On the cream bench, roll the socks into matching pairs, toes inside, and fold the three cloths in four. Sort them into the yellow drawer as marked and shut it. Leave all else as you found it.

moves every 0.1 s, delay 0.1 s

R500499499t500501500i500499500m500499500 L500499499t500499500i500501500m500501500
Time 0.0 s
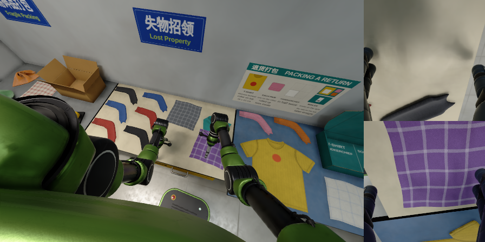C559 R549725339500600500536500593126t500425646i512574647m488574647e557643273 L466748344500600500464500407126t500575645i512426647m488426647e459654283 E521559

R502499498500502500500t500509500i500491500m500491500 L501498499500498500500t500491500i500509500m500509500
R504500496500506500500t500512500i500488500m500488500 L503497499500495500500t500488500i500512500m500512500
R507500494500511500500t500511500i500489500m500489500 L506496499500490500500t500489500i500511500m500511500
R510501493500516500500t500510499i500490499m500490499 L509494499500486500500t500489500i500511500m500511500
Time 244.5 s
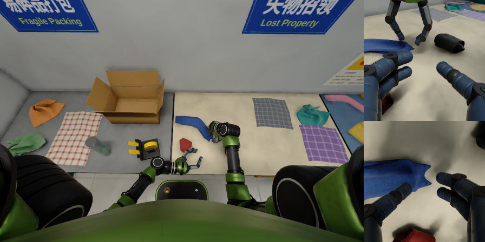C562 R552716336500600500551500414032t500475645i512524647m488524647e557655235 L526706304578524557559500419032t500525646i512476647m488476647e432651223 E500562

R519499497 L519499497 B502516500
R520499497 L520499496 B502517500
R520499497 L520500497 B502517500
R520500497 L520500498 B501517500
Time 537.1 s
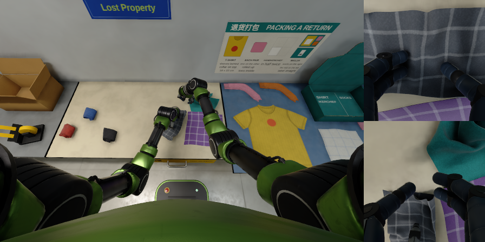C562 R512702397506598520596500473023t500480646i512519647m488520647e546639297 L491719363500600500548500588044t500531645i512470646m488470646e455653267 E500562

R523493487499496500500
R526493485499495500500 Li500500501
R526492485499495500500
R526493485498495500500
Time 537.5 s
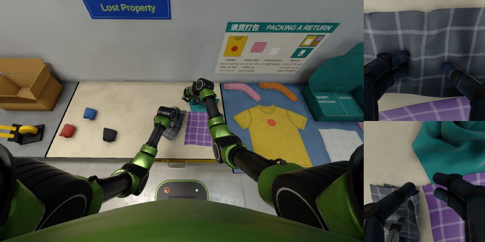C562 R520700392504598520598500478023t500480646i512519647m488520647e549642293 L491719363500600500548500588044t500531646i512470647m488470647e455653267 E500562

R526493486498496500500
R526493486498496500500
R523493487499496500500
R519494489
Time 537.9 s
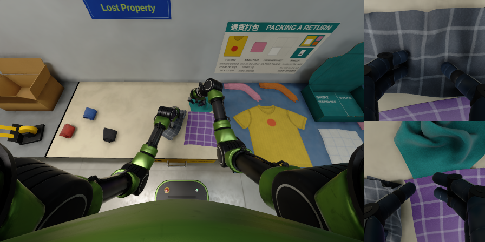C562 R529697388503598518599500483023t500480646i512519647m488520647e553645289 L491719363500600500548500588044t500531646i512470647m488470647e455653267 E500562

R513496493499498500500 Li500500499
hold
R502499498 Lt500501500
hold
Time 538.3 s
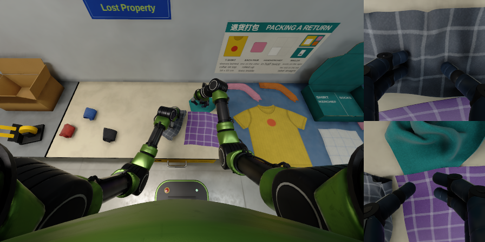C562 R533696385502598517599500486023t500480646i512519647m488520647e555646287 L491719364500600500548500588044t500531646i512470646m488470647e455653267 E500562

Li500500501
hold
R497500500501501500500t500505500i500495500m500495500
R493502501501502501500
R486504503502504501500t500505500i500495500m500495500
R480507506502506502500t500505500i500495500m500495500
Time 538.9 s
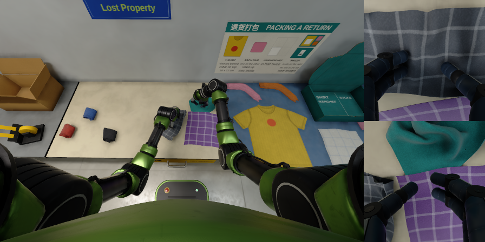C562 R532697386502598518599501485015t500483646i512516647m488516647e555646287 L491719363500600500548500588044t500531646i512470647m488470647e455653267 E500562

R475508508503507502500t500505500i500495500m500495500 Lt500500499m500499500
R474509508504507502500t500501500i500499500m500499500 Li500499500
R473508508504508502500t500508497i500493498m500494498
R473508508504508503500t500502500i500498500m500498500
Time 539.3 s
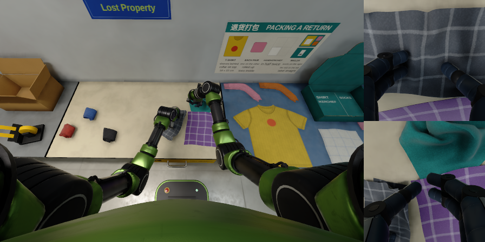C562 R523700389502598521597503477007t500488646i512512647m488512647e553646287 L491719363500600500548500588044t500531645i512470647m488470646e455653267 E500562

R472508508504508503500t500507497i500495498m500495498 Lt500500501
R473509508504508503500t500510496i500492497m500491497
R473509508504508502500t500498501i500501501m500500501
R473509508503508502500
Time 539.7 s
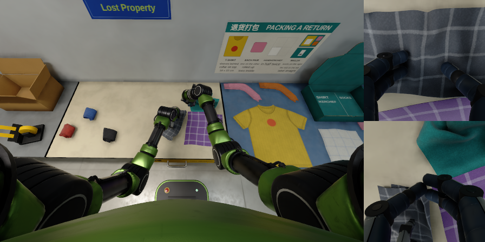C562 R514703392501597525594507467000t500496642i512506645m488506645e549645288 L491719363500600500548500588044t500531645i512470647m488470646e455653267 E500562

R473509507503508502500i500504502m500504502 L499502498
R473509507504508503500
R474510507504507503500
R476514506503507502500
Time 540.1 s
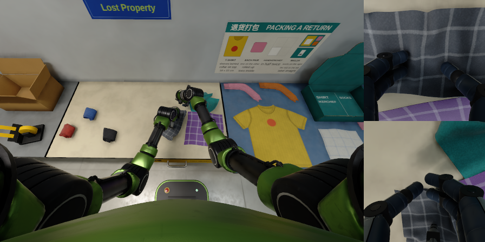C562 R504706395501596528590511458002t500490645i512509647m488509647e545644290 L491719363500600500548500588044t500531646i512470647m488470646e455653267 E500562

R480519505502505501500
R485523503502503501500
R489523501
R493520500
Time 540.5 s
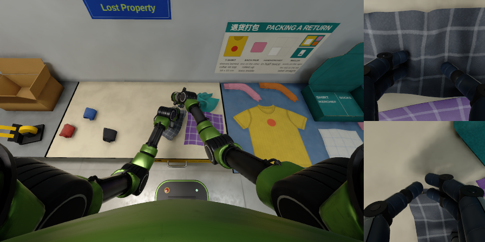C562 R497714397501595531588514454003t500490645i512509647m488509647e541641293 L491719363500600500548500588044t500531646i512470647m488470646e455653267 E500562

R496513500
hold
hold
R500500499
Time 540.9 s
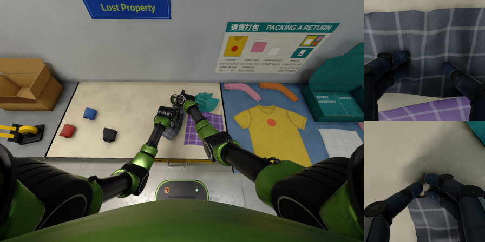C562 R496718397501595531587514454003t500490645i512509647m488509647e540639295 L491719363500600500548500588044t500531646i512470647m488470646e455653266 E500562

Lm500500501
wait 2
Lt500500499
R500500500
R500501500
Lm500499500
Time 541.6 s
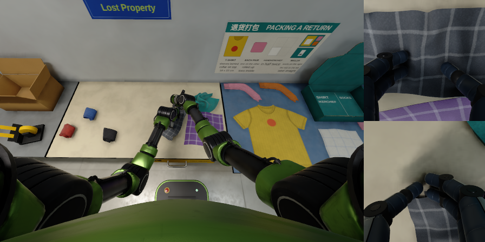C562 R496718398501595531587514454003t500490645i512509647m488509647e540639295 L491719363500600500548500588044t500531645i512470647m488470647e455653267 E500562

Lt500500501
hold
R500501499
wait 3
R498501500m500502501
R496501501
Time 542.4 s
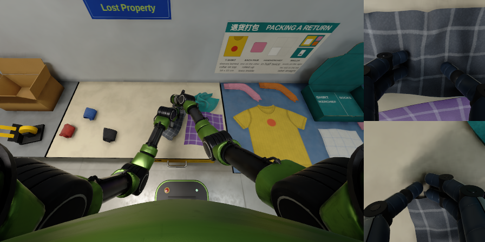C562 R496719398501595531587514454002t500490645i512509647m488509646e539639296 L491719364500600500548500588043t500531646i512470647m488470646e455653267 E500562

R494501501 Lt500501500
R493501501
R493501501
R493501501
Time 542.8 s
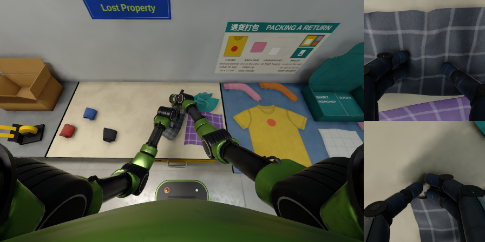C562 R494719399501595531587514454003t500490645i512509647m488509646e538638297 L491719364500600500548500588044t500531646i512470647m488470646e455653267 E500562

R493501501
R493501501m500502501 Lm500498501
R493501501
R493501501
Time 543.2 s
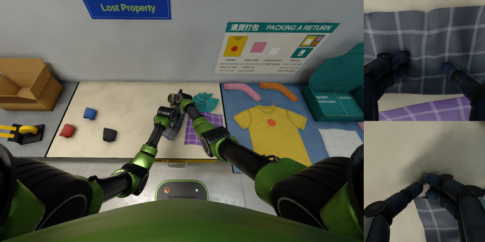C562 R492719400501595531587514454003t500490645i512509647m488510646e537636299 L491719364500600500548500588044t500531646i512470647m488470647e455653267 E500562

R493501501
R493500500
R493501500
R492501501
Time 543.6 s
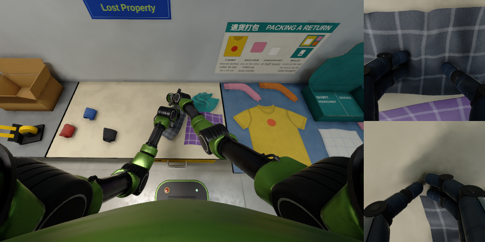C562 R489719400501595531587514454003t500490645i512509647m488510646e535634301 L491719364500600500548500588044t500531646i512470647m488470647e455653267 E500562

R493500501
R493500500m500501501 Lm500498500
R493500501
R493501501
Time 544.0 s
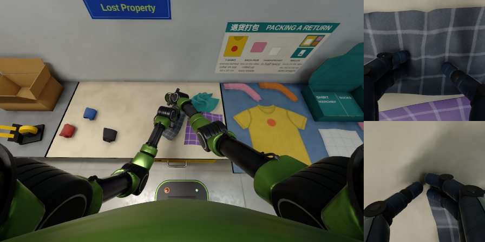C562 R487718401501595531587514454003t500490645i512509647m488510647e533632303 L491719363500600500548500588044t500531646i512470647m488470647e455653267 E500562

hold
R498500499
hold
hold
hold
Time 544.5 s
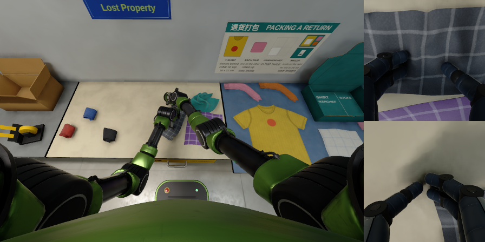C562 R485718402501595531587514454003t500490645i512509647m488510647e532630305 L491719363500600500548500588044t500531645i512470647m488470646e455653267 E500562

R500495498t500492500i500508500m500510501 Lm500499501
R501488498t500490500i500510500m500513500
R504479499m500512500
R509474498500499500500m500504499
R517476495499497499500 Lt500499500
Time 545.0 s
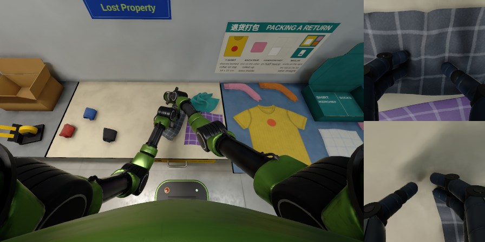C562 R486715401501595531587514454020t500481645i512517647m488520647e533632302 L491719363500600500548500588044t500531645i512470647m488470647e455653266 E500562

R524481492497495498500m500498500
R529485490497494498500
R530488489497493498500m500499500
R531490489497493498500
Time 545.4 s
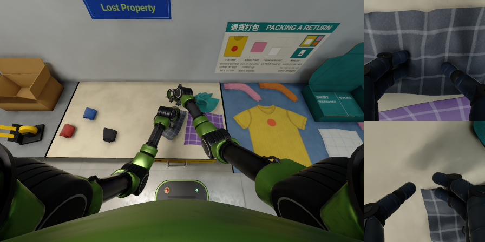C562 R493708399501596529590512458023t500480645i512519647m488520647e539638297 L491719363500600500548500588044t500531645i512470647m488470647e455653267 E500562

R531491489497493498500 Lm500500501
R531491489497493498500 Lt500501500m500499500
R531491489497493498500
R530490489497494498500 Lm500499500
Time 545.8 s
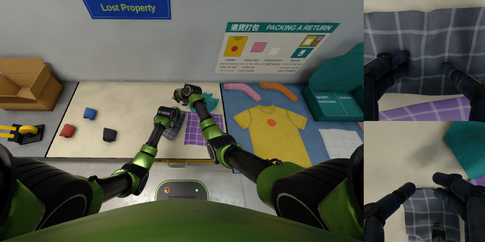C562 R504705396501597526593509465023t500480645i512519647m488520647e544642293 L491719363500600500548500588044t500531645i512470647m488470647e455653267 E500562

R530490489497494498500 Li500500501
R530490489497494498500
R531491489497493498500
R531491489497493498500
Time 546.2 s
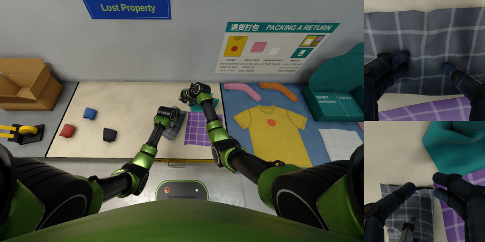C562 R514701392501597523596506473023t500480645i512519647m488520647e549644290 L491719363500600500548500588044t500531645i512470647m488470647e455653267 E500562

R530491489497493498500
R530491489497493498500 Lm500500501
R529490490497494498500
R525492491497495498500
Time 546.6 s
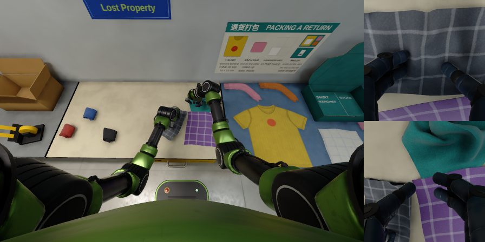C562 R525698388501598520598503481023t500480645i512519647m488520647e553646288 L491719363500600500548500588044t500531645i512470647m488470647e455653267 E500562

R519493493498496498500
R511496496 Li500500499m500500499
R505498498
hold
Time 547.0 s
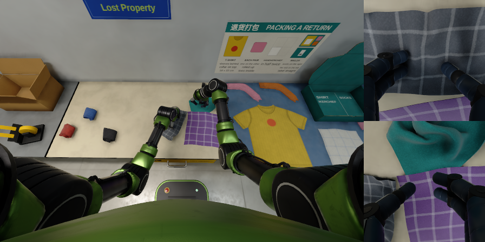C562 R532696386502598518599500486023t500480645i512519647m488520647e555646287 L491719363500600500548500588044t500531645i512470647m488470647e455653267 E500562

hold
hold
Lt500495500i500504500m500504500
hold
L500503499
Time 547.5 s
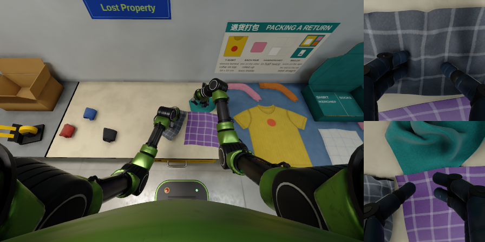C562 R533696385502598517599500486023t500480645i512519647m488520647e555646287 L491719363500600500548500588041t500529645i512471646m488471646e455653266 E500562

Lt500495500i500504500m500504500
L499504498i500504500
Lt500496501m500504501
L499503497t500496501i500504501m500504501
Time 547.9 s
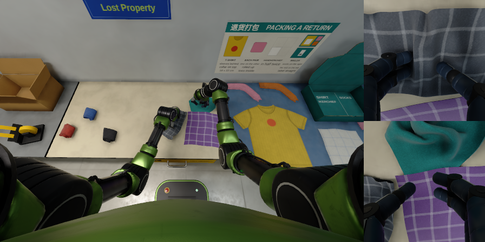C562 R533696385502598517599500486023t500480645i512519647m488520647e555646287 L491720364500600501548499588032t500524645i512476646m488475646e455653267 E500562

Lt500496501
L499504497t500494500i500504500m500505500
Lt500494500i500505500m500505500
Lt500494500i500505500m500505500
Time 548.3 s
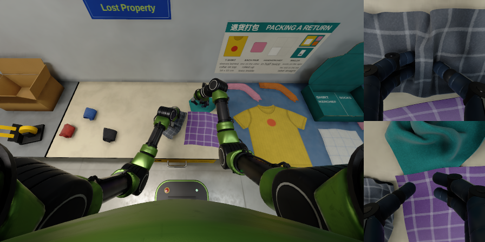C562 R533696385502598517599500486023t500480645i512519647m488520647e555646287 L491719364500600501548499588023t500520646i512479647m488480647e455653267 E500562

Lt500495500i500505500m500505500
Lt500495500i500505500m500505500
Lt500495500i500505500m500505500
Lt500495500i500505500m500505500
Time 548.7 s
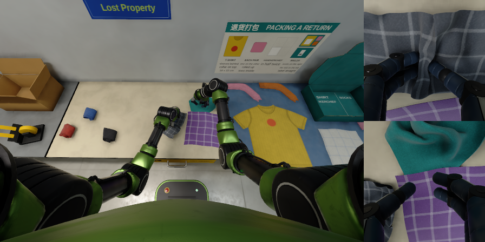C562 R533696386502598517599500486023t500480645i512519647m488520647e555646287 L491719364500600501548499588011t500513645i512485646m488485646e455653267 E500562

Lt500495500i500505500m500505500
Lt500495500i500505500m500505500
L499503498t500495500i500505500m500505500
Lt500501500i500505500m500505500
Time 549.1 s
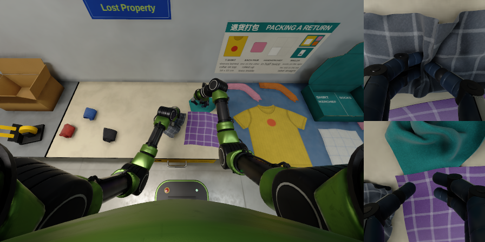C562 R533696386502598517599500486023t500480645i512519647m488520647e555646287 L491719364500600501548499588002t500509646i512490647m488489647e455653267 E500562

L499504497t500501500i500505500m500506500
Li500506499m500501499
Li500506500
L499503498i500506499
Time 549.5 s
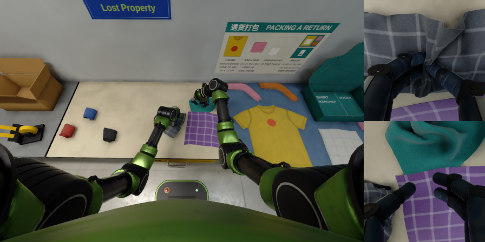C562 R533696386502598517599500486023t500480645i512519647m488520647e555646287 L491719364500600501548500588001t500510646i512493647m488491647e455653267 E500562

Lt500498499i500502499m500502499
Lt500487494i500510495m500511496
L500504498t500476487i500518490m500519492
Lt500470480i500524486m500524487
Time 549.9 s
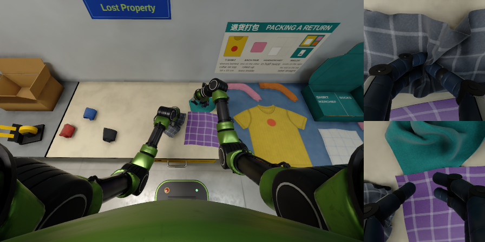C562 R533696386502598517599500486023t500480645i512519647m488520647e555646287 L491719364500600501548500588000t500510645i512494647m488492646e455653267 E500562

L499503498t500470481
L499503498
hold
L499504498
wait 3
L499503498
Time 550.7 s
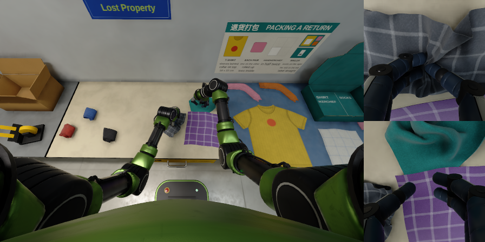C562 R533696386502598517599500486023t500480645i512519647m488520647e555646287 L491720364500600501548500588000t500509645i512495646m488492646e455653267 E500562

hold
hold
L499504498
hold
hold
L499503498
hold
hold
L499504498
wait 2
L499503498
hold
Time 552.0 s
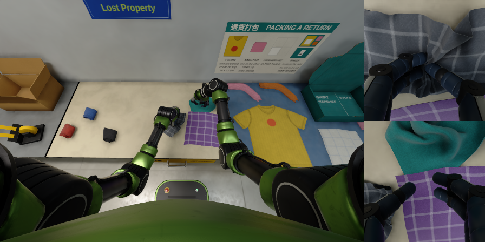C562 R533696386502598517599500486023t500480645i512519647m488520647e555646287 L491720364500600501548500588000t500509645i512495646m488492646e455653267 E500562

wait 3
L499500498
L499497498
L499491498
L500486498
L500482499
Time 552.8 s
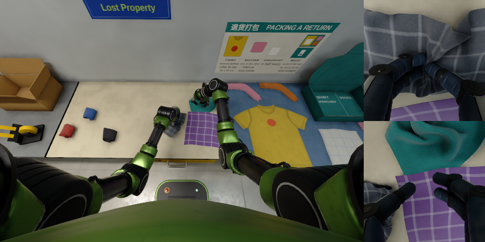C562 R533696385502598517599500486023t500480645i512519647m488520647e555646287 L491719363500600500548500588000t500509645i512495646m488492646e455653266 E500562

L500482499
L500481499
L500482499
L500485499
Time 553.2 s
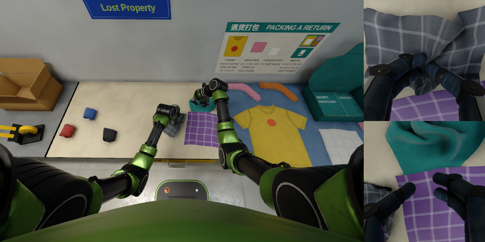C562 R533696385502598517599500486023t500480645i512519647m488520647e555646287 L491713363500600500548500588000t500509645i512495646m488492646e454653266 E500562

L500488499
L500493499
hold
hold
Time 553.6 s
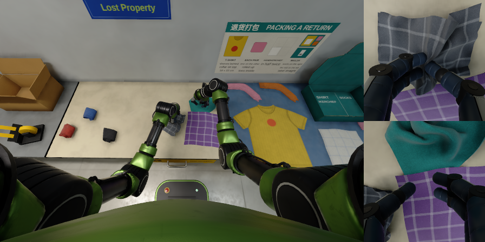C562 R533696385502598517599500486023t500480645i512519647m488520647e555646287 L491708363500600500548500588000t500509645i512495646m488492646e454653265 E500562

hold
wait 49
L499494499
L499488499500501500500
L498480500500503500500
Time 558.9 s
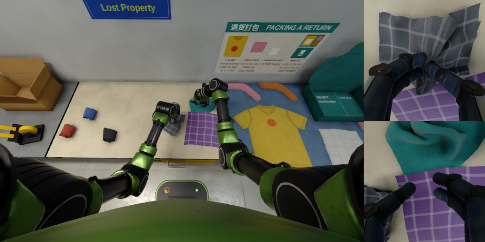C562 R533696385502598517599500486023t500480645i512519647m488520647e555646287 L491708363500600500548500588000t500509645i512495646m488492646e454653266 E500562

L497475499500504500500
L493473499500504500500
L489474497500505500500
L484478496499508501500
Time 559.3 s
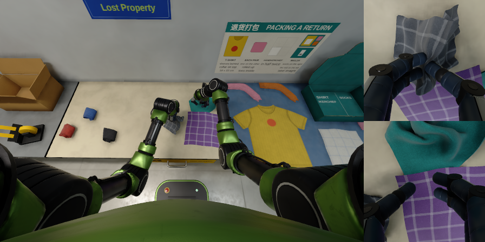C562 R533696385502598517599500486023t500480645i512519647m488520647e555646287 L490700363500600500552500586000t500509645i512495646m488492646e454653266 E500562

L479482494499511502500
L475487494498513503500
L474490493499513503500
L473492493499513503500
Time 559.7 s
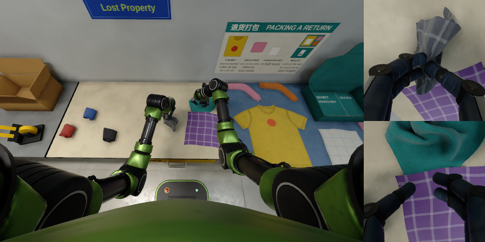C562 R533696385502598517599500486023t500480645i512519647m488520647e555646287 L483693362498600499561502579000t500509645i512495646m488492646e453653266 E500562

L472494492499512502500
L472494492498512502500
L472494492498512502500
L472494492498512503500
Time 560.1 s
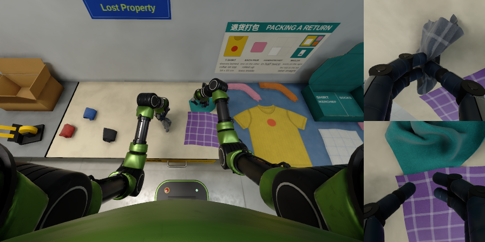C562 R533696385502598517599500486023t500480645i512519647m488520647e555646287 L473691359495600499572505569000t500509645i512495646m488492646e451654264 E500562

L472494492499512503500
L472495492499512503500
L472495492499512503500
L472496492499511503500
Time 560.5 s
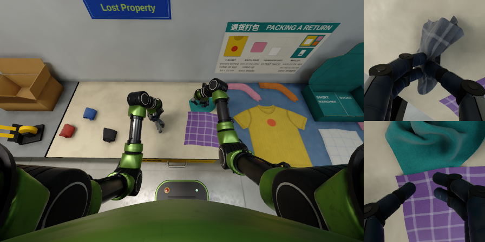C562 R533696385502598517599500486023t500480645i512519647m488520647e555646287 L464689357492600498582508557000t500509645i512495646m488492646e449654264 E500562

L472497492499510503500
L472498492499509504500m500522488
L472498493499508504500t500473483
L472499493499507504500
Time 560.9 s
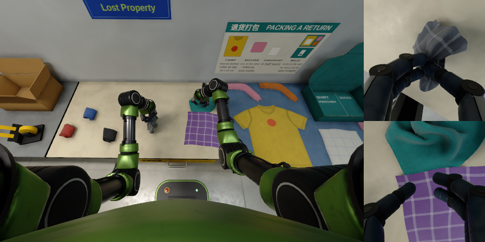C562 R533696385502598517599500486023t500480645i512519647m488520647e555646287 L453688354488599499588512546000t500507644i512495646m488493645e447654264 E500562

L472499492500507504500
L472500492500507504500
L472500492500507504500
L472500492500507505500
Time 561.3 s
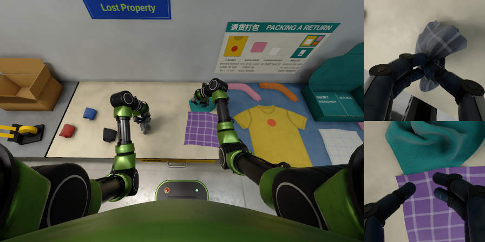C562 R533696385502598517599500486023t500480645i512519647m488520647e555646287 L443688352483599500591516538000t500507644i512495646m488493645e446654263 E500562

L473500492500507505500
L472500493500507505500
L472500492500507504500
L472500492500507504500
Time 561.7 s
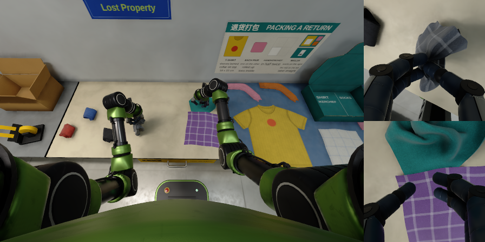C562 R533696385502598517599500486023t500480645i512519647m488520647e555646287 L433688350478597501593521530000t500507644i512495646m488494645e445654262 E500562

L472500492500507504500
L472500492500507504500
L472500492499507504500
L472501492499507504500
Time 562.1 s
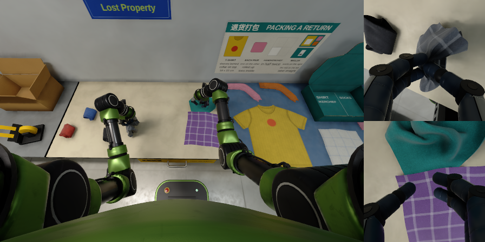C562 R533696385502598517599500486023t500480645i512519647m488520647e555646287 L423689348474596504594525522000t500507644i512495646m488494645e444654261 E500562

L473500493500507505500
L477500494500506504500
L483499495500504503500
L490499496
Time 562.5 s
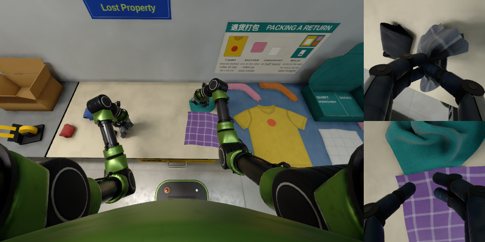C562 R533696385502598517599500486023t500480645i512519647m488520647e555646287 L413689345469595506594530514000t500507644i512495646m488494645e443654261 E500562

L496499498500501501500
hold
hold
hold
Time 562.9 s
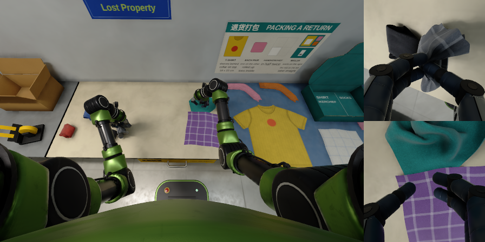C562 R533696385502598517599500486023t500480645i512519647m488520647e555646287 L411689345468595506594531512000t500507644i512495646m488494645e442654262 E500562

hold
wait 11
L503502499500500501500
L506504499500500503500
L510507500499500505500
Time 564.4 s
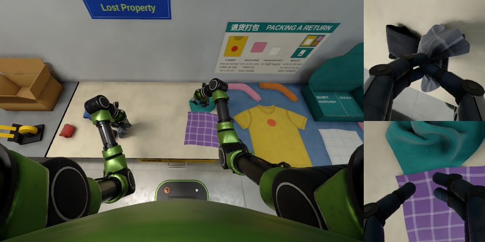C562 R533696385502598517599500486023t500480645i512519647m488520647e555646287 L411689345468594506594532512000t500507644i512495646m488494645e442654261 E500562

L513509501499500506500
L515511501499500507500
L515511501498500507500
L515511501498500507500
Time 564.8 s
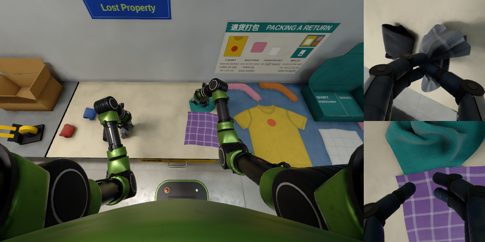C562 R533696385502598517599500486023t500480645i512519647m488520647e555646287 L415693345460592505591539512000t500507644i512495646m488494645e444654260 E500562

L515511501499500507500
L516512501499500507500
L516512501499499506500
L516511501499499506500
